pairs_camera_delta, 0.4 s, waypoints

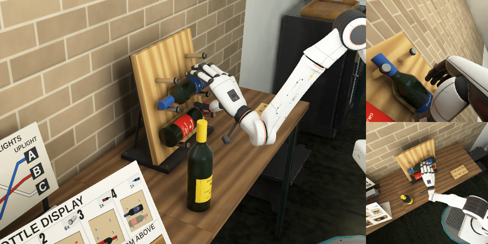R 42 -115 1608, -66 -14 74, -22 -90 -36, 96, tips 22 8 177, 30 125 178, 6 125 178, -18 126 173, -38 126 155. Base. Camera 897, 2 -88 -47

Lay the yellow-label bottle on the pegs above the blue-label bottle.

position x=+31 y=+15 z=-31 rotation rx=+0.5 ry=-0.1 rz=-0.4 grip=+1 thumb thumb_x=+0 thumb_y=+0 thumb_z=+0 index index_x=+0 index_y=+0 index_z=+0 middle middle_x=+0 middle_y=+0 middle_z=-1 ring ring_x=+1 ring_y=+0 ring_z=-1 little little_x=-1 little_y=+3 little_z=-1 | base forward=+0 left=+0 turn_left=+0.0
